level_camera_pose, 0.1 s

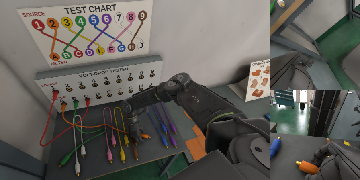R 45 697 303, 46 89 4, -16 13 -98, 28, tips 13 19 104, 20 60 105, 5 59 105, -8 34 56, -18 33 50. L -232 782 -111, 9 94 -33, 37 -34 -86, 81, tips 13 10 103, 18 -89 104, 3 -90 105, -11 -90 102, -24 -88 86. Base. Head -26 47. Camera 1574, 0 73 68, 100 0 0
R511674326546589504484513402028t500500500i500500500m500500500r500500500l500500500 L442695222509594467537466414081t500500500i500500500m500500500r500500500l500500500 B500500500 E500500

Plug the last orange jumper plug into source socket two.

R512675326546589505484514402029t499499500i499500500m500501501 L442695222509594466537466414081
